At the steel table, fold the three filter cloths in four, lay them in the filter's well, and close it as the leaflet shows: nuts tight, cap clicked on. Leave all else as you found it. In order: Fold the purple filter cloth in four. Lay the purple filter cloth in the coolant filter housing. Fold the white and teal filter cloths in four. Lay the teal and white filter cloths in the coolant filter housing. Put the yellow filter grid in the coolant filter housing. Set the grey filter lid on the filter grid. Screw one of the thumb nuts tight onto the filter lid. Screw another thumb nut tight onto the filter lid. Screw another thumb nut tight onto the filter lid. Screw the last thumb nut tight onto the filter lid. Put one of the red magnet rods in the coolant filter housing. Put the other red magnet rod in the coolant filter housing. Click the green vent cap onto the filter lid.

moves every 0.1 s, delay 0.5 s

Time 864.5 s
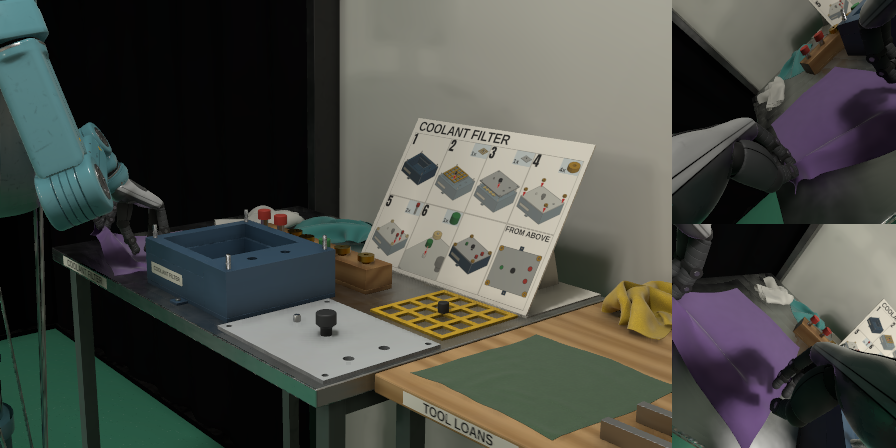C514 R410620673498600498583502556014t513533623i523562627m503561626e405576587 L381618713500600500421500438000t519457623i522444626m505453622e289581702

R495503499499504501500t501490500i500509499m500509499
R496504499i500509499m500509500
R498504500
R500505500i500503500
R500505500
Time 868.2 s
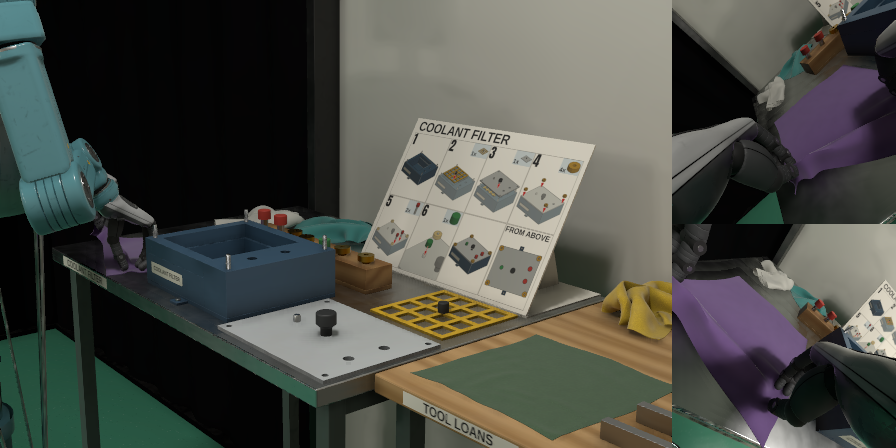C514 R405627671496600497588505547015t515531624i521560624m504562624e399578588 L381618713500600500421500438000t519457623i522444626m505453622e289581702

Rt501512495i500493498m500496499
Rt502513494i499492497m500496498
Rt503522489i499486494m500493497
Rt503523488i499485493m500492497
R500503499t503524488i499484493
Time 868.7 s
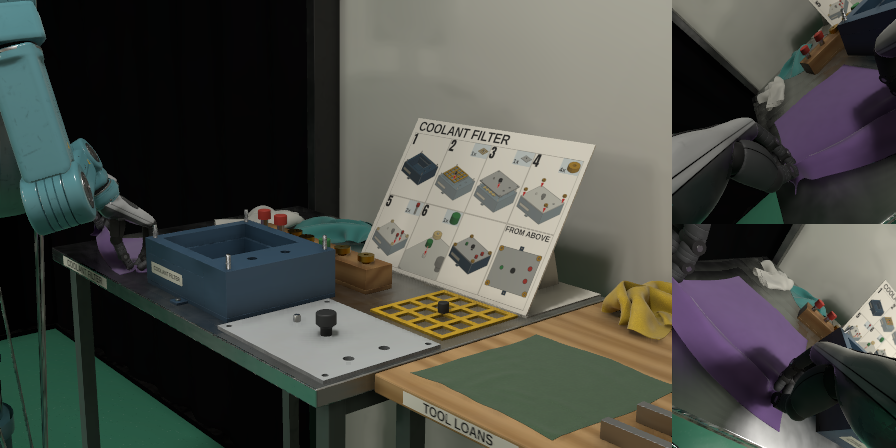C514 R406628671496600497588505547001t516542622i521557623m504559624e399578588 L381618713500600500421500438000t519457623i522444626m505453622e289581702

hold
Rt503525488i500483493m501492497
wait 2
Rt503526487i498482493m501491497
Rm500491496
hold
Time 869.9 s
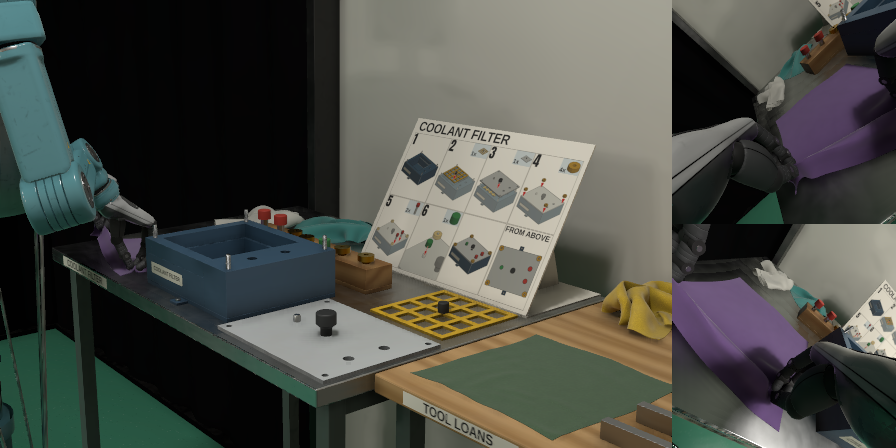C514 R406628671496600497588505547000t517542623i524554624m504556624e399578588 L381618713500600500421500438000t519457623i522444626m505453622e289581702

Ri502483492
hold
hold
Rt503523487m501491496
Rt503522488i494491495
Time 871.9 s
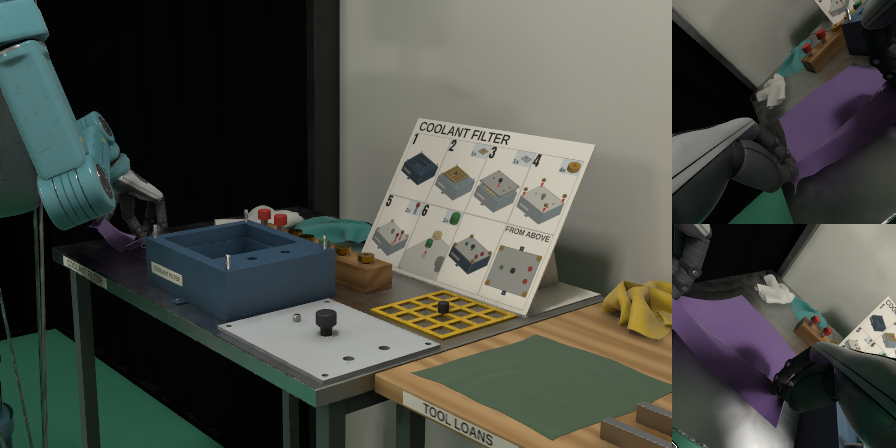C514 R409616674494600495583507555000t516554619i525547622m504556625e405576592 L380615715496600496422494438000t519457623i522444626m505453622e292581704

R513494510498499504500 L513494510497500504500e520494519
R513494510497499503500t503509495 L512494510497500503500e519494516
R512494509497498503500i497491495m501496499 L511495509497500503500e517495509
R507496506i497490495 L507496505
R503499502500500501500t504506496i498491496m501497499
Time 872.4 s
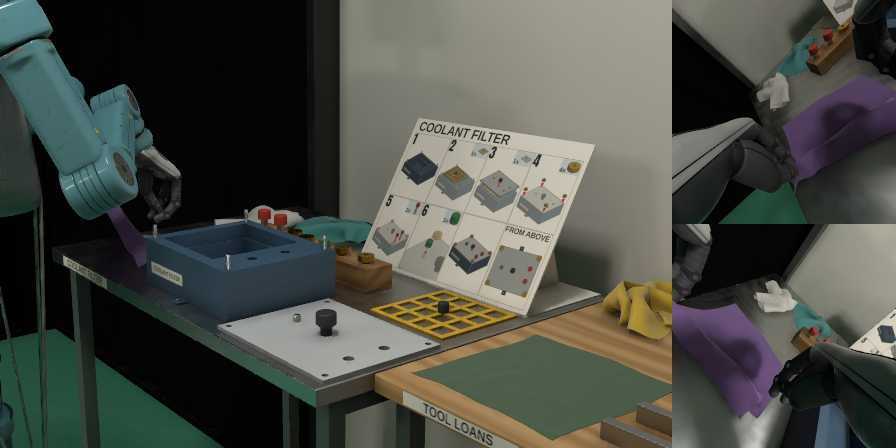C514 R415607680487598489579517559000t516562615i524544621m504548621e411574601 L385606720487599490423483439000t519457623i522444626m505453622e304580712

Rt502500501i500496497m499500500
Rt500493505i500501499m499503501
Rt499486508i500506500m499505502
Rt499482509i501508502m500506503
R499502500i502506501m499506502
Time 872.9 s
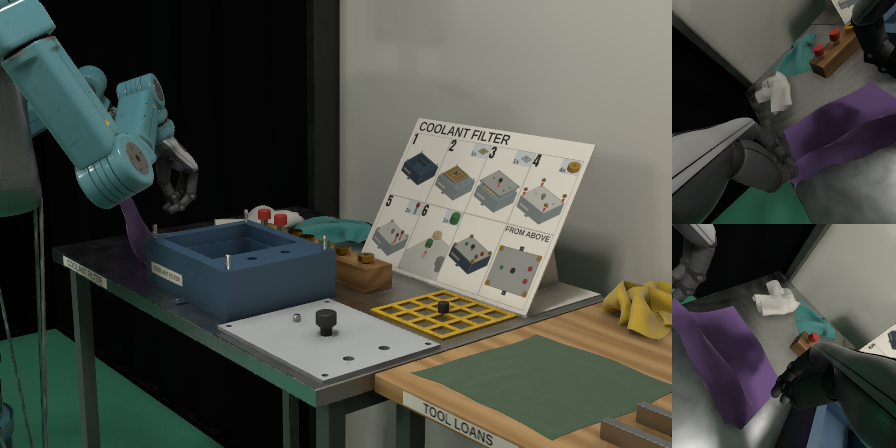C514 R421604685481597484576524560000t514562616i521546621m504548622e415572607 L390603724481597485424476440000t519457623i522444626m505453622e313578719

R497505500500502499500t498478508i501506501m499506502
R496508499500503499500t498476507i502509502m499509502
R496508499501504499500t498476506i502510502m499510502
R495508499501504500500t498477506i502507502m500508502
R495509500501503500500t497474506i502511503m500509502
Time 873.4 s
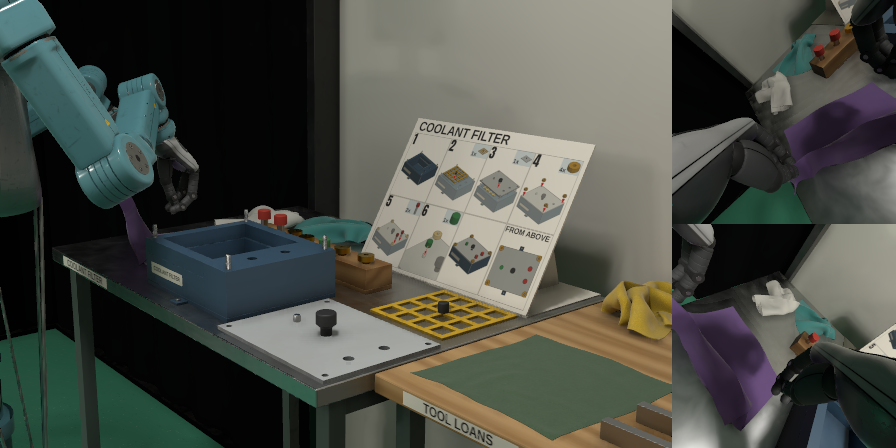C514 R421604685481597485576524560000t514561618i522549621m503549623e415572607 L390603724482597485424476440000t519457623i522444626m505453622e313578719

R496509500500503499500t497477505i502508502
R496508499500504499500t499486501i500507501m500505500
R495508499501504499500t501493500i499503501m501503500
R495508500501503499500t502495500i498504501m501504500
R496508500501503499500i498503501
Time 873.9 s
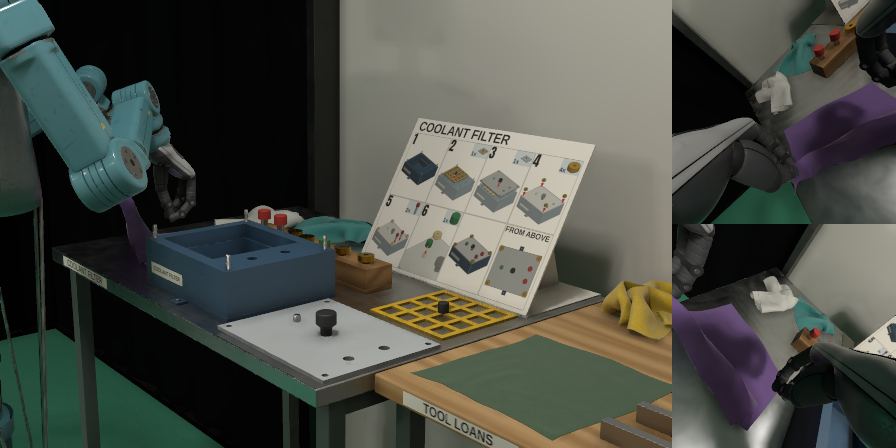C514 R420607685481597486579523556000t514556620i524553621m503555623e413573606 L390603724482597485424476440000t519457623i522444626m505453622e313578719

R496509499500504499500t502496499i498504500m500504500
R495509499500504499500m500504500
R495508499501503499500t501496499i499504500m500504500
R495508499501503500500t501496500m500504500
R496509499501504500500t501496500i499504500m500504500
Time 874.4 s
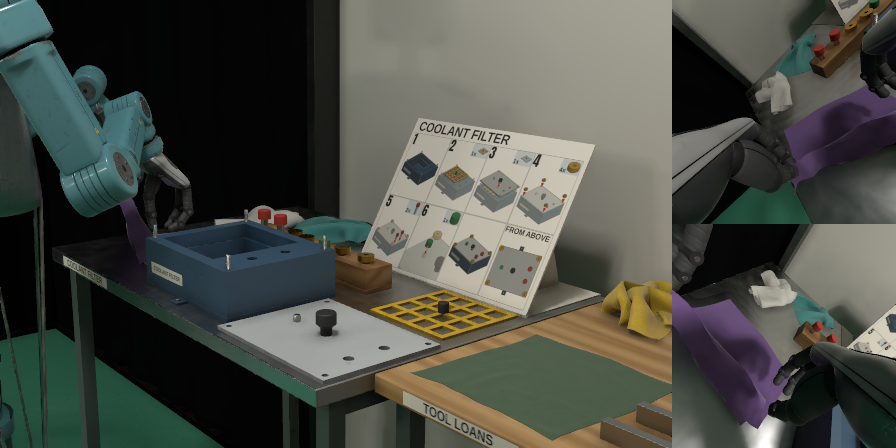C514 R417612684482598489583521551021t512529625i525565625m504564625e409575606 L390603724482597485424476440000t519457623i522444626m505453622e313578719

R497510500i499502500
R499511500500501499500
R499512500
R500513500
R500513500
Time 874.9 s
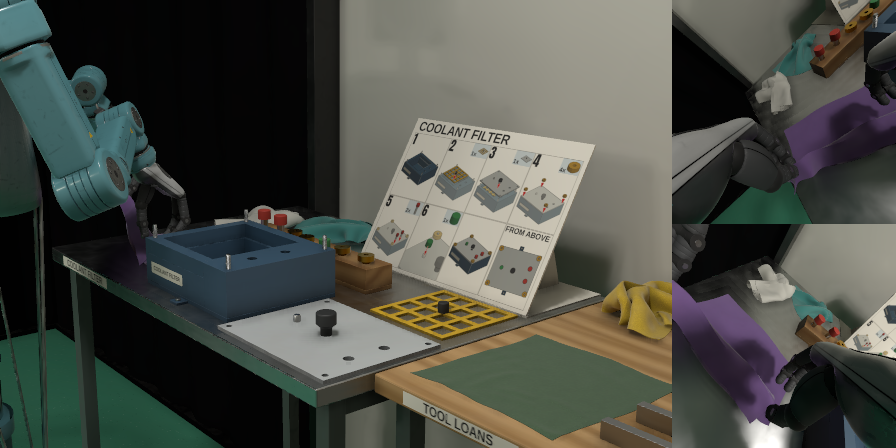C514 R415616684482598491587520546031t514524624i522570625m504570625e406577605 L390603724482597485424476440000t519457623i522444626m505453622e313578719

R500513500
R500511500
R500509500
R500508500
R499510499i500501501
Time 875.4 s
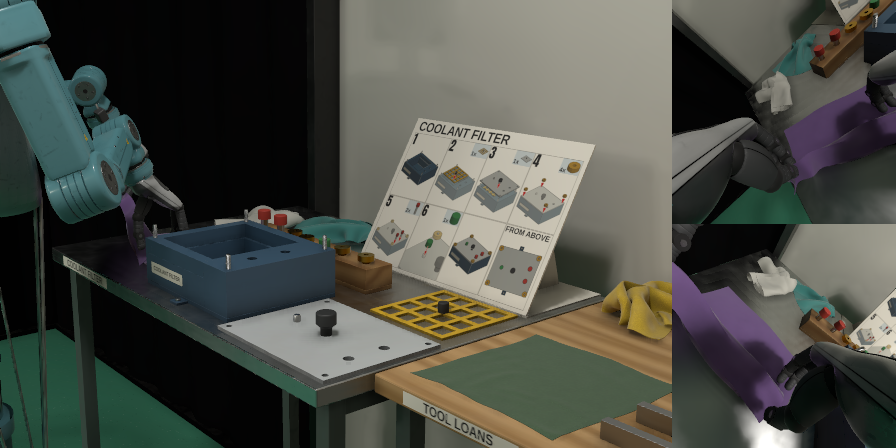C514 R414622684483598491588519544036t515521624i521572625m504573625e404578604 L390603724482597485424476440000t519457623i522444626m505453622e313578719

R498510498i500503501m501502501
R497510498i500505502m501503502
R495510496
R491510494i501507502m500504502
R487510491i501507502m500505502e498501494
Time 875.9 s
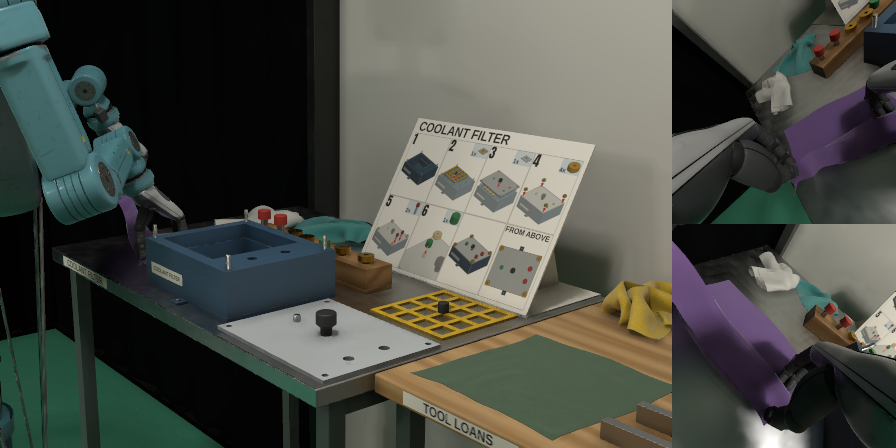C514 R414627684484598492588518544034t515521624i521570624m504571624e403578604 L390603724482597485424476440000t519457623i522444626m505453622e313578719

R486510490i501507502m500505502
R487511489m500504502
R486511489m500503502
R486512489
R485512489
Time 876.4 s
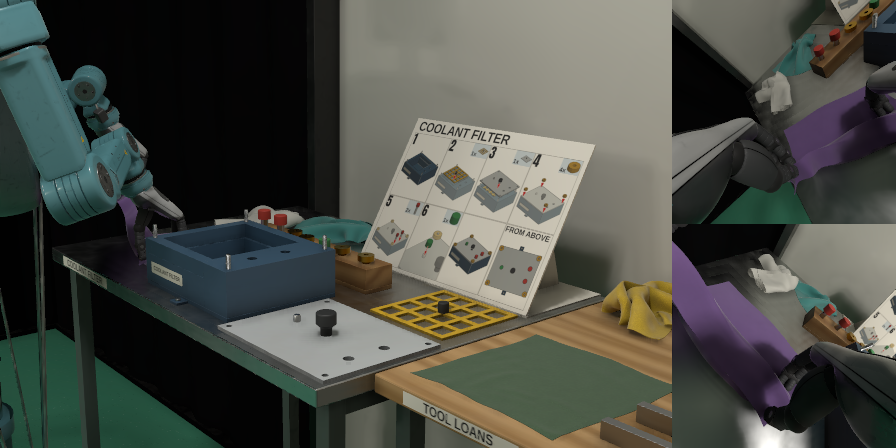C514 R414627684485599494588516544034t515521624i521570625m504571624e402578603 L390603724482597485424476440000t519457623i522444626m505453622e313578719

R486512489m500501501 Lt500472485
R486512489i500501501
R485512488m499501501
R486512488i500500501m499501501
R488512490
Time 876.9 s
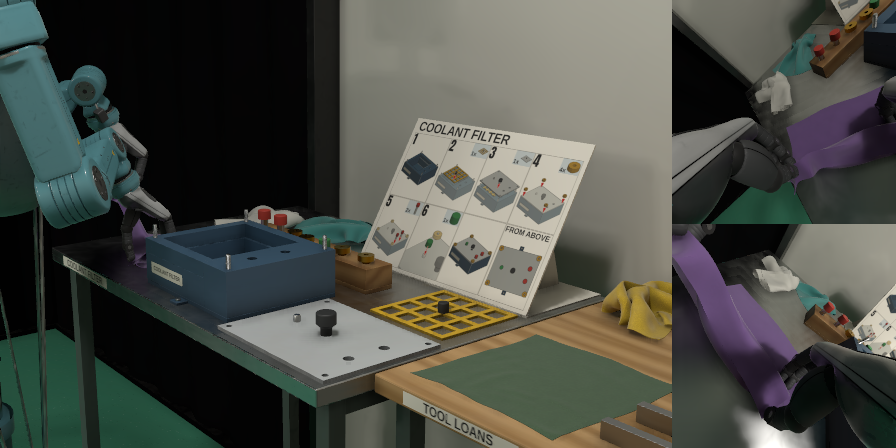C514 R409626682486599494589515544038t515521624i521574626m504574626e401579600 L390603724482597485424476440000t519457623i522444626m505453622e313578719

Ri500500501m500500501
Ri501500500
hold
hold
Ri500502500
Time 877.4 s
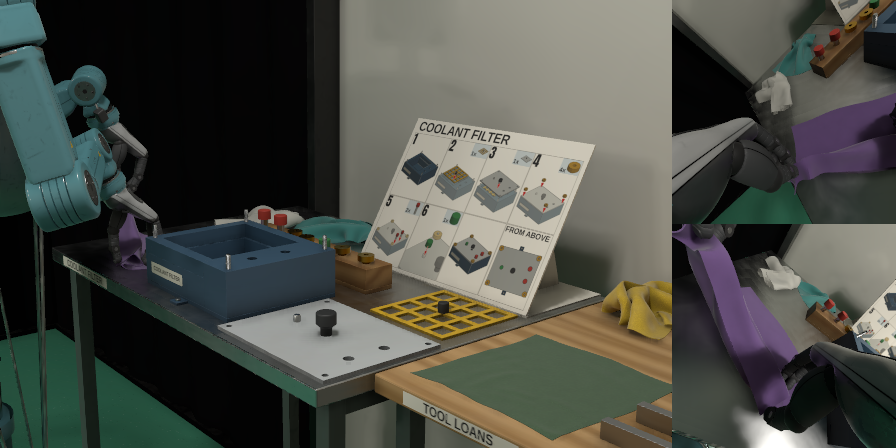C514 R403626678486599495589515544038t515521624i521574626m504573626e398579597 L390603724482597485424476440000t519457623i522444626m505453622e313578719

Rm500503501
R497510496498500502500
R498507497499501500500i500503501m500504501
R498505499499502499500t500501500
R499502501500503498500
R500502501501503497500
R500502501501504495500m500503501
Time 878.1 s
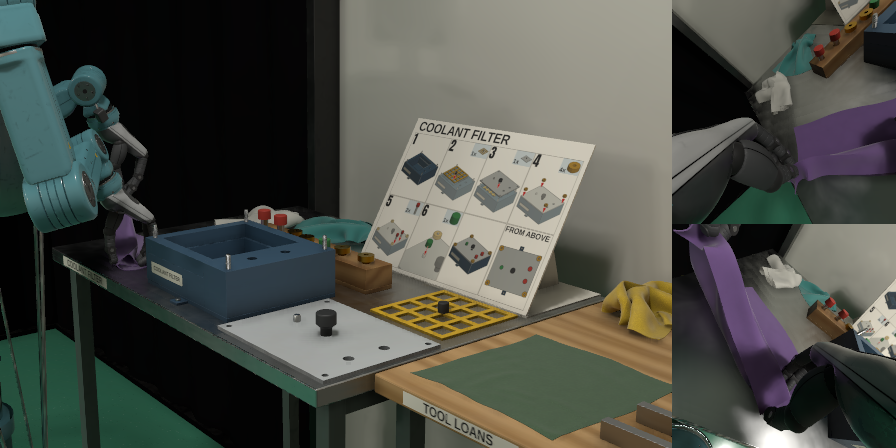C514 R402627677485599494588516544035t515521624i521571625m504570625e397580597 L390603724482597485424476440000t519457623i522444626m505453622e313578719

R499503500502505494500
R499503500502505494500m500502501
R499503500502505494500m500501501
R499504500502505494500
R499503500502504495500i501500500
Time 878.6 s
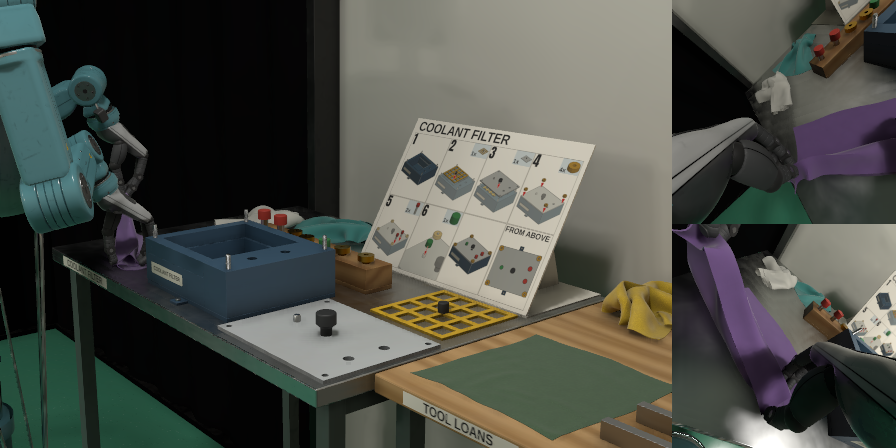C514 R402627678489599495590512541036t515522624i521572626m504572625e395580597 L390603724482597485424476440000t519457623i522444626m505453622e313578719

Ri500499500m500501501
R501503499t501497500i500501499m500503500
R502503500t501496501m500503500
R503503500t502493501i500504500m500506500
R503503500t502493500
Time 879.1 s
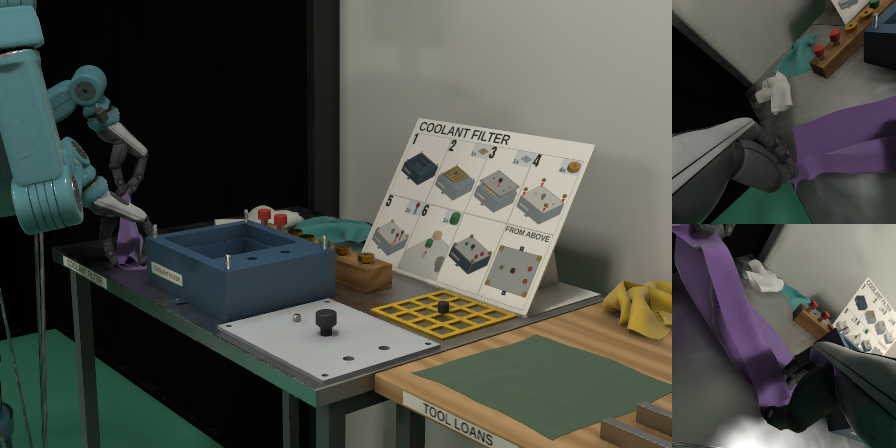C514 R402627678501600500594499533036t515522624i521573626m504573626e391581598 L390603724482597485424476440000t519457623i522444626m505453622e313578719

R503503500t502491500i500505500m500504499
R503503500t502492500i500503500m500501499
R503503500t502491500i500504500m500502499
R503503500t502492500i500503500m500502500
R502503500t502490500i500505500m500505500
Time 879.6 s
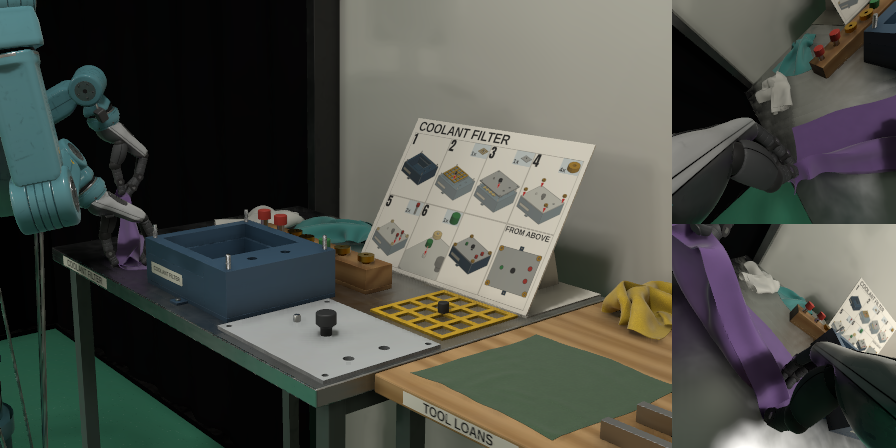C514 R402627679503600501595497531039t514520624i521574625m504575626e391581598 L390603724482597485424476440000t519457623i522444626m505453622e313578719

R502503500
R503503500499500500500t501491500i500505500m500505500
R503503500
R503503500t500492500i500505500m500505500
R503502500e505499500
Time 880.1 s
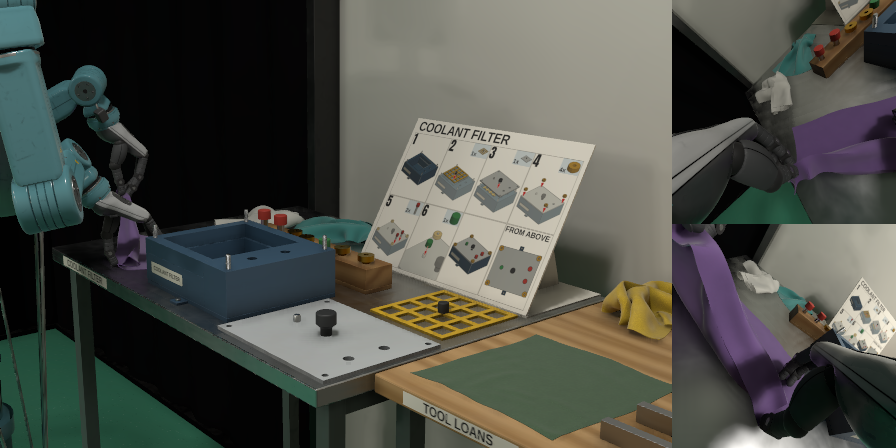C514 R404627679503600501595497531054t515511624i521580625m504580625e392581598 L390603724482597485424476440000t519457623i522444626m505453622e313578719

R503502500t499494500i500505500m500505500
R503503500
R502503500500500500500t499496499i500505500m500505500
R502502500
R503502500t499496500i500504500m500506500
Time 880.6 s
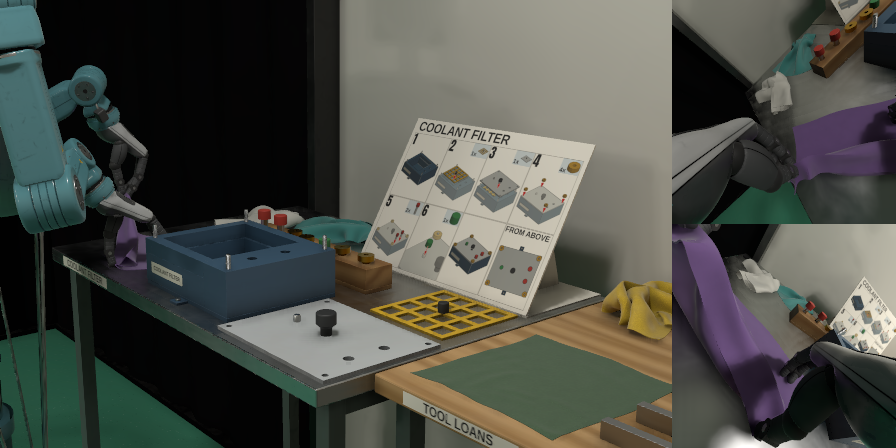C514 R405627680502600501595498531070t516502624i521587625m504587625e392581599 L390603724482597485424476440000t519457623i522444626m505453622e313578719

R504502500
R504502500t499496500i500504500m500508500
R503502500m500508500
R503502500t499497499i500505500m500508500
R503502500
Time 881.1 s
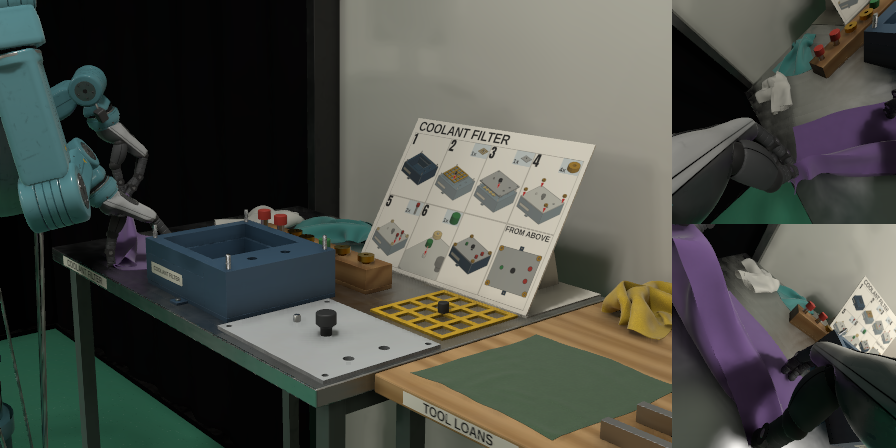C514 R406627680502600501595498531081t516496624i522593626m504592625e394580599 L390603724482597485424476440000t519457623i522444626m505453622e313578719

R504502500t499496499i499504500m500507500
R504502501500500500500t499497499
R504502501t500497499i500503499m501507500
R503501501t500498499i500503499
R502501500t500499499i500504499
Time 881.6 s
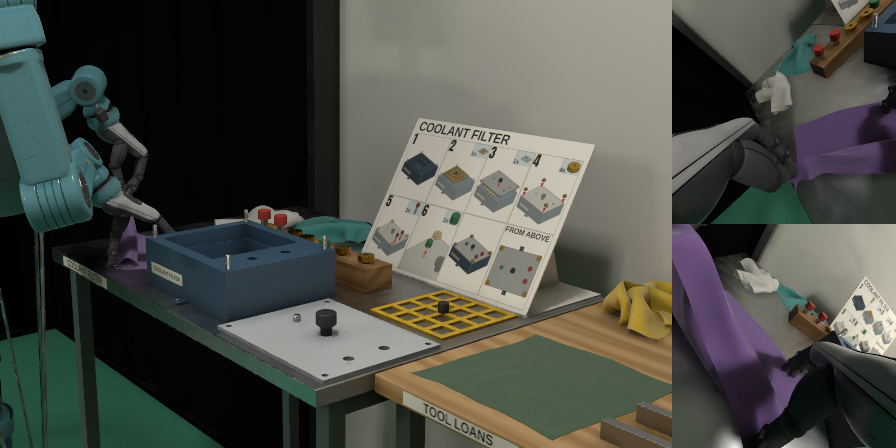C514 R408627680502600501595498531094t515491624i522598626m504600625e395580599 L390603724482597485424476440000t519457623i522444626m505453622e313578719

Rt500500499m500500499
Rt501502500m500499500
Rt501503502m499498500
Rt501503502m499497500
Rt500503502m499496501
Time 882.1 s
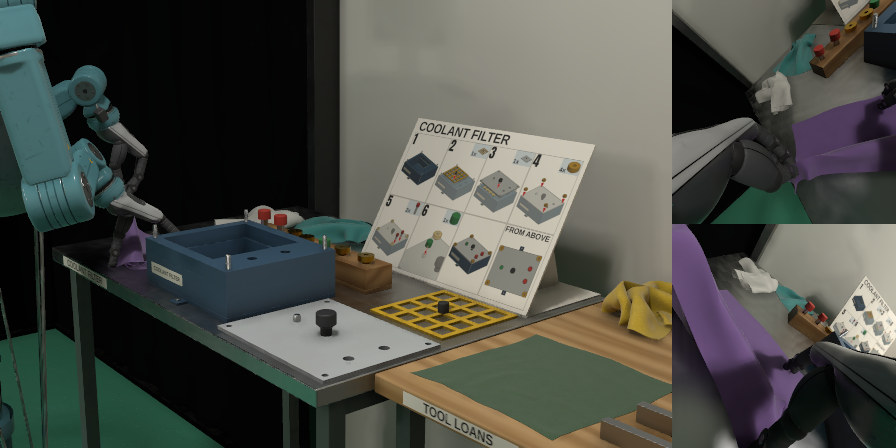C514 R410628681502600501595498531096t515486622i521603625m504609625e395580600 L390603724482597485424476440000t519457623i522444626m505453622e313578719

Rm500496501
hold
Rm500497500
R499501500500500499500t500503501i500498501m500496500
R497499499501500496500m500496500
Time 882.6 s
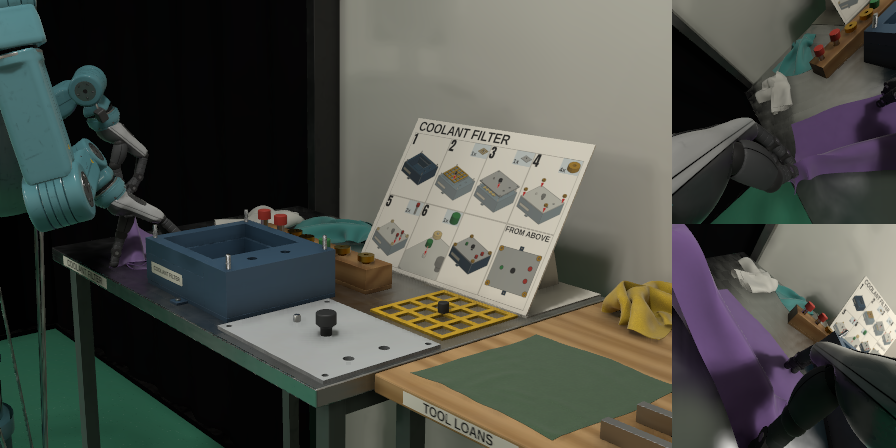C514 R410628681502600501595498531096t515487623i521606624m504609625e396580600 L390603724482597485424476440000t519457623i522444626m505453622e313578719

R496498499501500495500t500501500i500497501m500499500
R496500499501500497500t500505502i500494502m500498501
R497501499t500510503i500491502m500496501
R497501499501500499500t500504501i500498500m500496500
R497502499t500505500i500500499m500496499
R497502499i500501499m500496500
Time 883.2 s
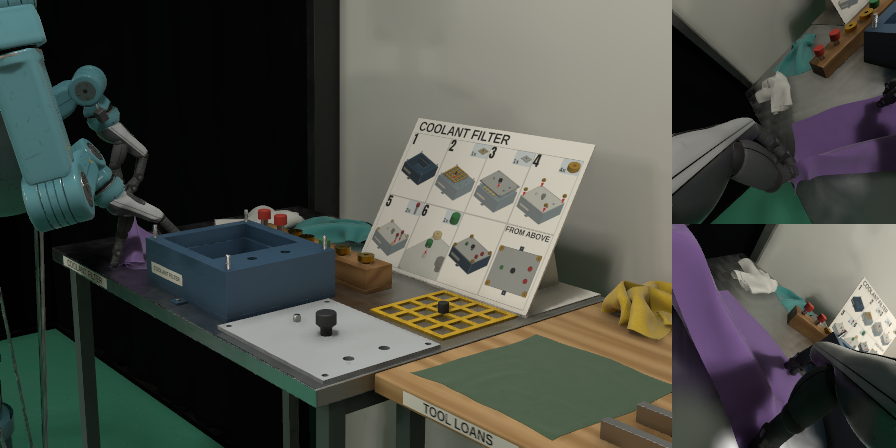C514 R410627681504600501595496531096t515489623i521605625m504604625e395580599 L390603724482597485424476440000t519457623i522444626m505453622e313578719

R497502499500500499500t501503501m500499500
R497502499500500498500t501509502i500495501m500497501
R497502499t501511502i500493501m500497500
R496502498t501502499i500498499m500495499
R497503498t501505499i500500499m500496500
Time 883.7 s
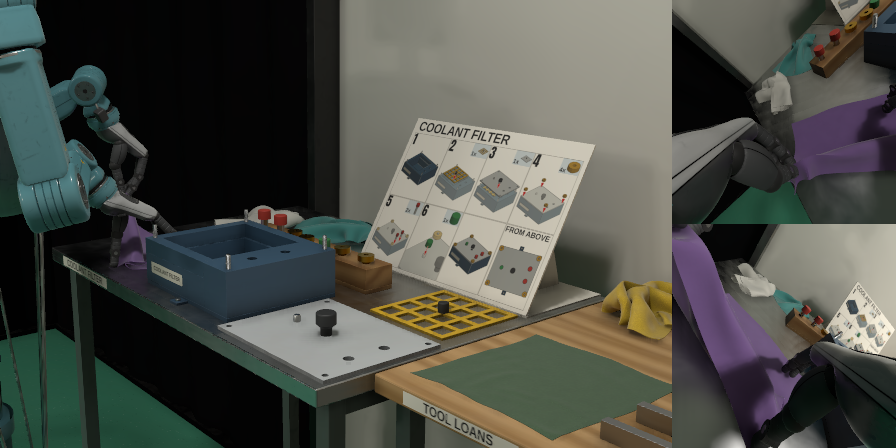C514 R408627681506600503595493531090t515494625i521597627m504600626e394580599 L390603724482597485424476440000t519457623i522444626m505453622e313578719

R498503499t501499499i500500499m500495500
R497503499500500498500t501502500i500496500m500495501
R497503499t501504500m500495500
R497503498i500496500m500495500
R497503498t501504500i500496500m500496500
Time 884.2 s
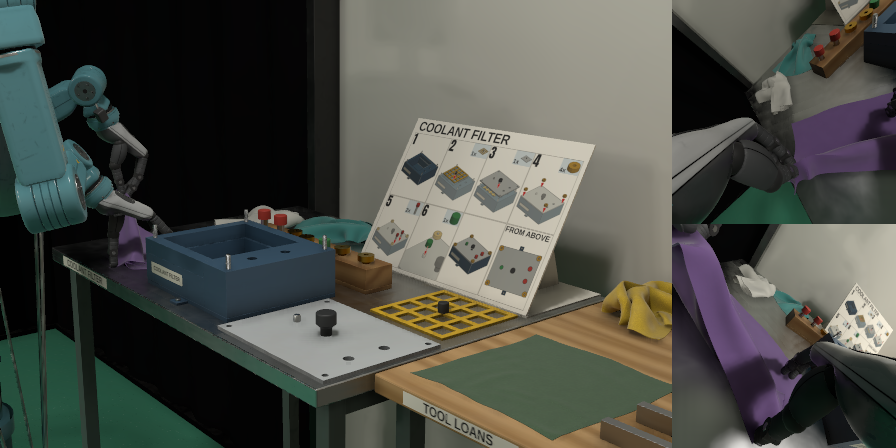C514 R406626680507600503595492531079t514500626i521592627m504596626e393581598 L390603724482597485424476440000t519457623i522444626m505453622e313578719

R497503498501500498500t501504500i500496500m500495500
R497503499t501504500i500496500
R498503499t501504500i500496500
R499503499i500499500
R500504499499500501500t501508500i500496500m500497499
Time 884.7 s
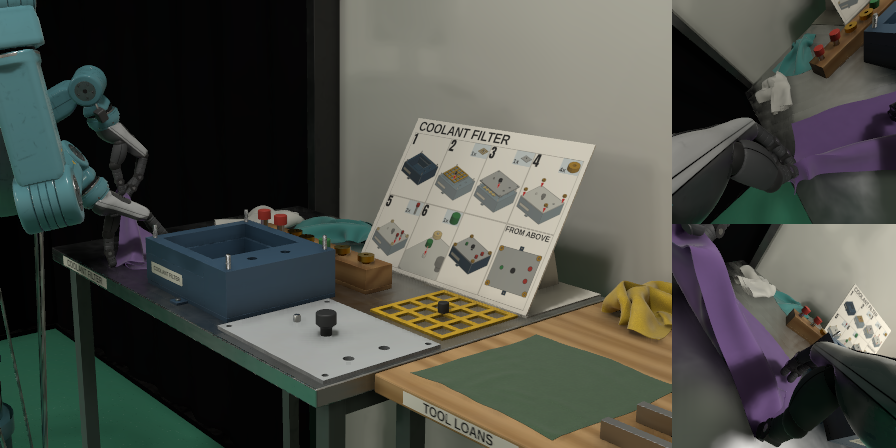C514 R405627680508600503595492531069t514504624i521589626m504588626e392581598 L390603724482597485424476440000t519457623i522444626m505453622e313578719

R501504500498500503500t501513499i500493499m500495499
R502505500498500505500t501514499i500492499m500494499
R503505500498500506500t501499500i500502500m500502500
R503504500498501505500t501491501i500507501m500506501
R504503500t500488501m500507501
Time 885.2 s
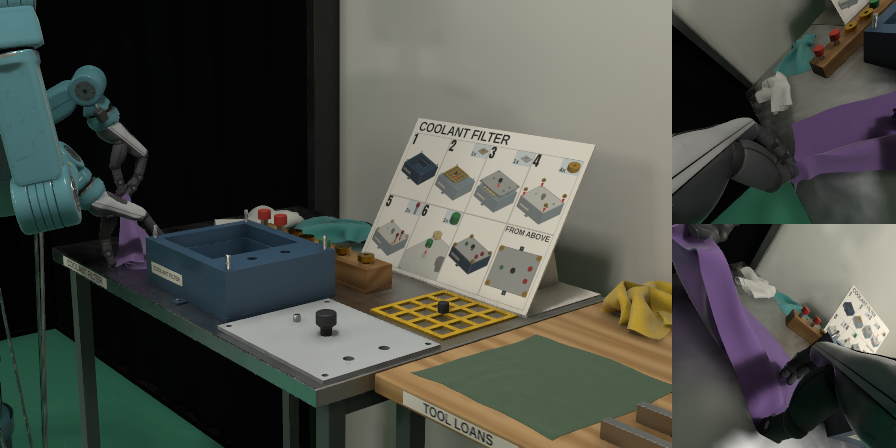C514 R404627679509600503594490531060t514508624i521584626m504583626e391581598 L390603724482597485424476440000t519457623i522444626m505453622e313578719

R503503500t500494500i501505500
R503504500t500496500i501507500m500507501
R503504500t500497500i501508500m500508501
R504503500t500496500i501509500m499510501
R504503500i500507499m499509500
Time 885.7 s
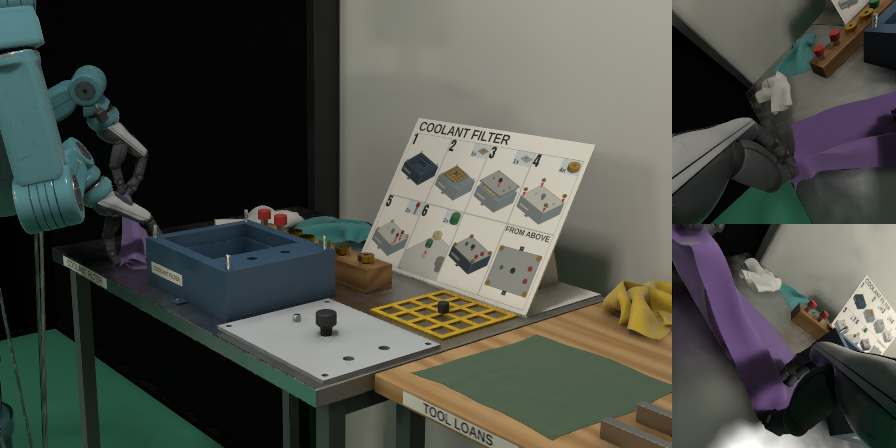C514 R404627679500600500595500531050t515514624i521579625m504580625e392581599 L390603724482597485424476440000t519457623i522444626m505453622e313578719

R503503500t500496500i500506499m499510500
R503503500t500495500m500510500e506499500
R503503500i500501500m500509500
R504503500t500495500i500502501m501508501
R503503501
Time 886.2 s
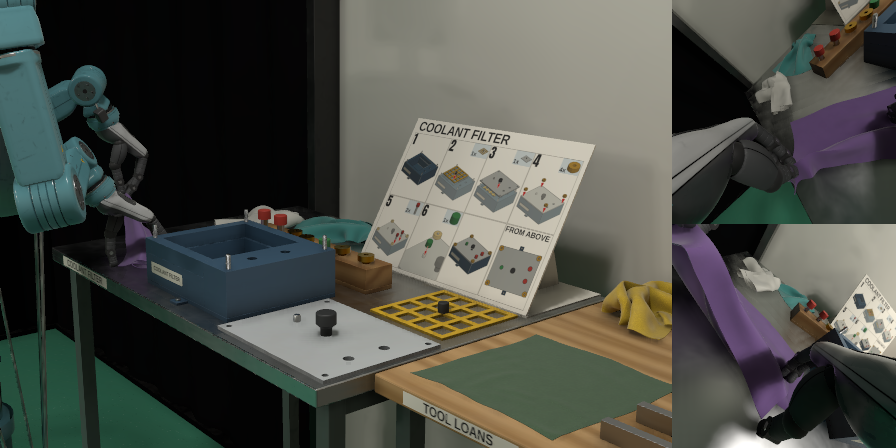C514 R405627680500600500595500531068t515506624i521590626m504588625e393581599 L390603724482597485424476440000t519457623i522444626m505453622e313578719

R503503501t500495500i500504501m501506501
R503503500i500502500m500504500
R504503500t500495500i500504500m500504500
R504503500i499503499
R503503500500500501500t500496499i499506498m500503500
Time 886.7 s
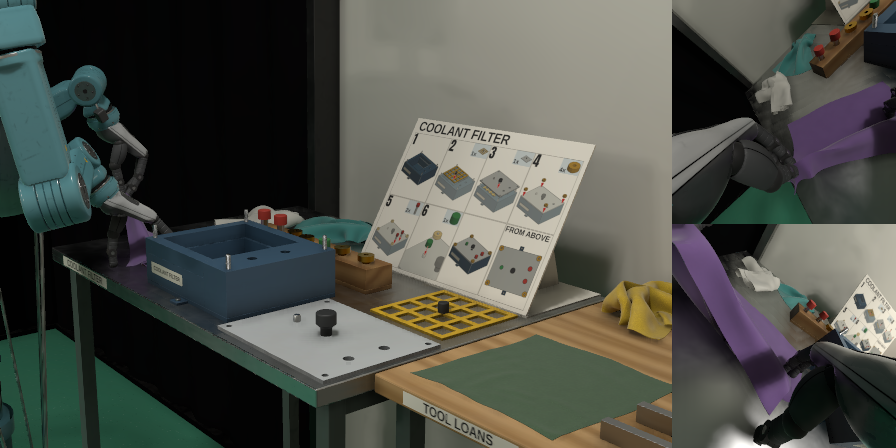C514 R407628680500600500595500531083t515499624i521595625m504600624e394581599 L390603724482597485424476440000t519457623i522444626m505453622e313578719

R503503500m500502501
R503502500t500496499i500508498m500504501
R503502501i500508497m500502501
hold
R501502500i500501500m500498500
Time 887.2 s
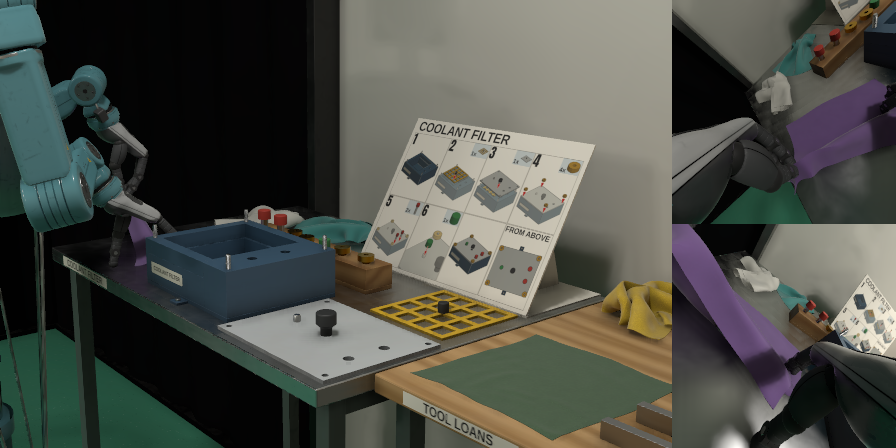C514 R408628681501600500595499531096t515492624i521602625m504606625e395580600 L390603724482597485424476440000t519457623i522444626m505453622e313578719

Ri500498501
Rm501497500
Rm500496501
R500502500m500495501
hold
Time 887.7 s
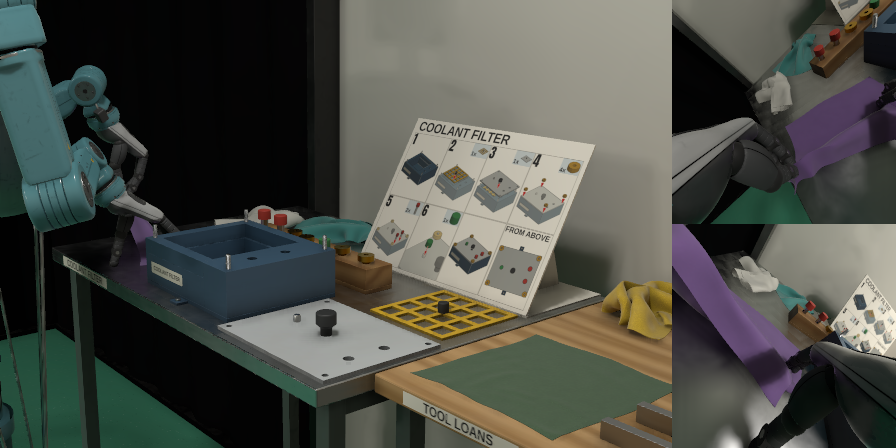C514 R409628681501600500595499531096t515488623i521608623m504611625e395580600 L390603724482597485424476440000t519457623i522444626m505453622e313578719

Rm500494501 L496502498
L489506496502500498500
Rm500494502 L484509494503500497500
L482509493503500496500
Rm500495502 L482509493503500496500
Rm500495501 L483510493503500497500
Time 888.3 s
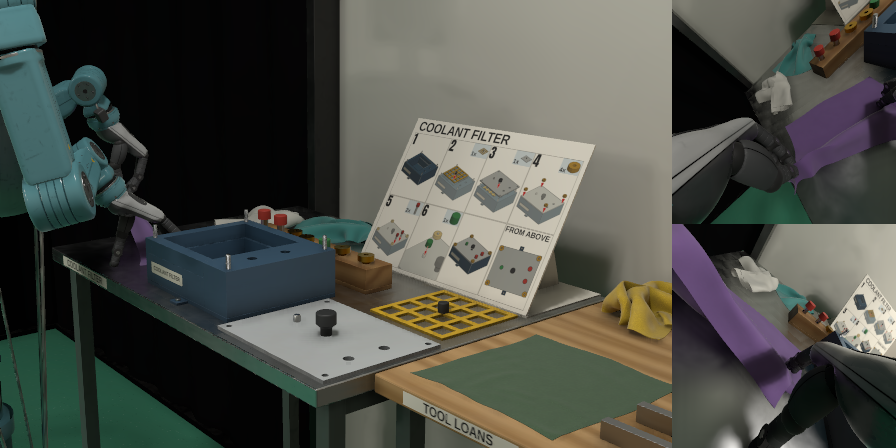C514 R410628681501600500595499531096t515488623i521606624m504609625e396580600 L390603724482597485424476440000t519457623i522444626m505453622e313578719

Rm500495501 L483510494503500497500
Rm500495501 L482510494503500496500
L483510493502500496500
L484510493502500497500
L486511494502500498500
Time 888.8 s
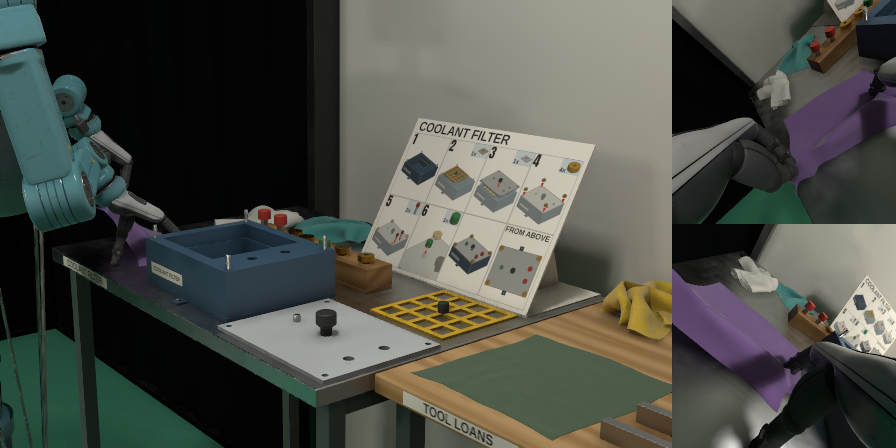C514 R410628681501600500595499531096t515488623i521606624m504607625e396580600 L383607721487599489423483439000t519457623i522444626m505453622e301579716

L486511494502500498500
L486511494502500497500
L486511494503500497500
L486511493503500497500
L486511493502500497500
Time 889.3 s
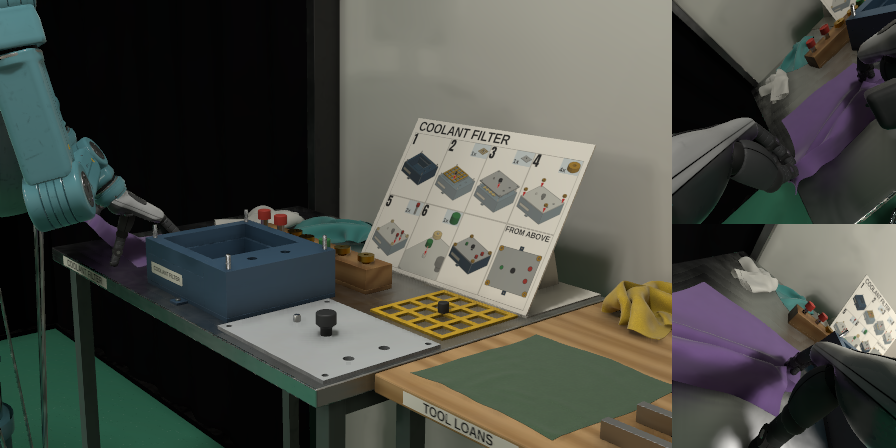C514 R410628681501600500595499531096t515488623i521606624m504606625e396580600 L374613717493600494422491438000t519457623i522444626m505453622e287579713

L489508495501500498500i497525488
L494504498
Rm500499500
hold
hold
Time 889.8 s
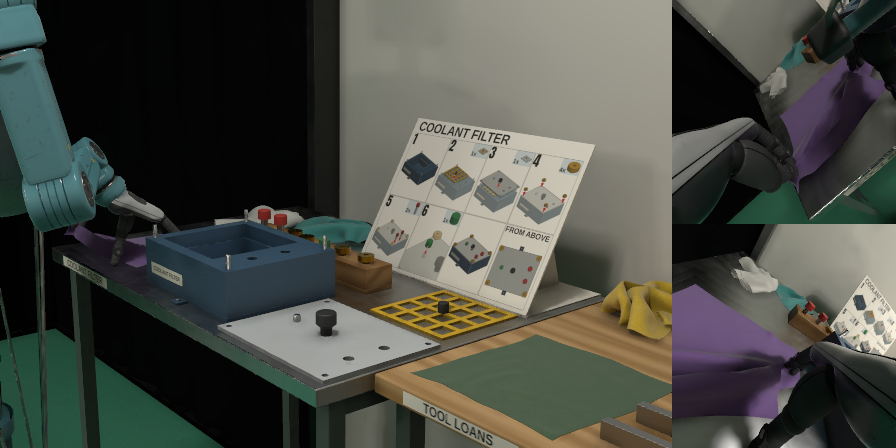C514 R410627681501600500595499531096t515488623i521606624m504605626e396580600 L367619714498600499421498438000t519457623i522444626m505453622e276576710

R499498499500498501500t500502501i500498501
R499492499500496501500t500506502i500495502m500498501
R500488500500496500500t500504501m500498500
R501487500500496499500t500504501m500497500
R500487500500496499500i501500500m500499499
R500488500500496500500t500505500i500499500m500496500
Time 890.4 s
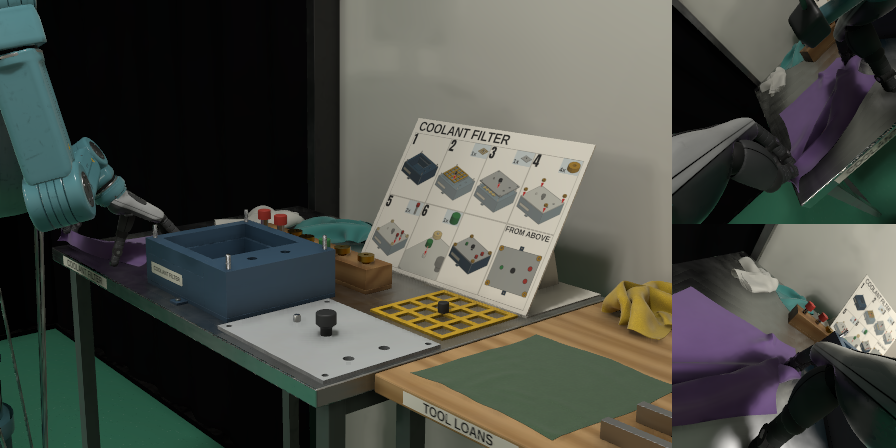C514 R410628681501600500595499531096t515488623i521606624m505604625e396580600 L364621713500600500421500438000t519457623i522444626m505453622e272575708

R500492501500496500500t500504500m500496500
R500497502500496499500t500504500i500497499m500495500
R499500502501496499500t500504500i500496499m500495500
R499500501501495500500t500502501i500505499m499500500
R499500500500495500500t500508500i500502500m500498500
